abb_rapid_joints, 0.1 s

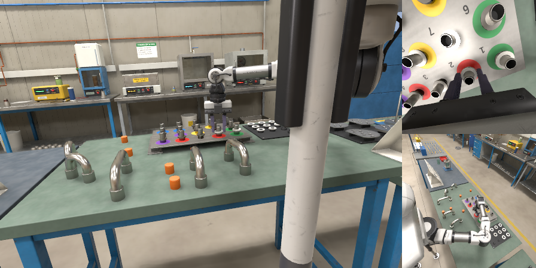R joints 36 91 -92 101 -90 88 -102, 735 130 61, 0 0 -100, -22 -98 0, 35. Torso joints 675. Base. Camera -144 342 313, 95 -14 -29, -17 -98 -6
MoveAbsJ [36.0,90.6,-92.1,101.4,-90.0,87.6,-102.2], vmax, fine, tool0;
g_MoveTo 35.5;
Set_torso [674.6];
Set_base [0.0,0.0,0.0];

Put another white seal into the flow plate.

MoveAbsJ [36.0,90.5,-92.2,101.4,-90.1,87.5,-102.2], vmax, fine, tool0;
g_MoveTo 47.5;
Set_base [0.1,0.0,0.0];
